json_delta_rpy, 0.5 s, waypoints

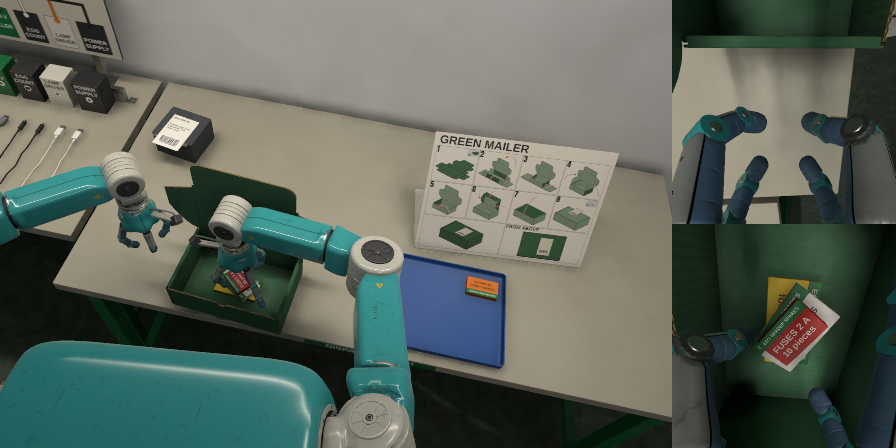R 441 -1 930, 0 0 -100, 63 -77 -1, 66, tips 0 -39 123, 94 0 110, 0 40 123, -93 0 111. L 486 206 973, 0 0 -100, -83 -56 0, 43, tips 0 28 123, 28 0 123, 0 -29 124, -28 0 123. Base. Camera -133 -191 1983, 57 -1 -82, 7 -100 6

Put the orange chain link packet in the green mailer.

{"right": {"position": {"x": -60.0, "y": -117.8, "z": 64.9}, "rotation": {"roll": -0.3, "pitch": 0.0, "yaw": -34.1}, "thumb": {"thumb_x": 0.0, "thumb_y": -0.1, "thumb_z": 0.0}, "index": {"index_x": 1.0, "index_y": 0.0, "index_z": -1.1}, "middle": {"middle_x": 0.0, "middle_y": -0.4, "middle_z": -0.1}, "ring": {"ring_x": -3.5, "ring_y": 0.0, "ring_z": -3.4}}, "left": {"position": {"x": -0.2, "y": -0.4, "z": 0.1}, "thumb": {"thumb_x": 0.0, "thumb_y": 0.1, "thumb_z": 0.0}, "index": {"index_x": 0.3, "index_y": 0.0, "index_z": 0.1}, "middle": {"middle_x": 0.0, "middle_y": -0.1, "middle_z": 0.0}, "ring": {"ring_x": -0.3, "ring_y": 0.0, "ring_z": 0.1}}}
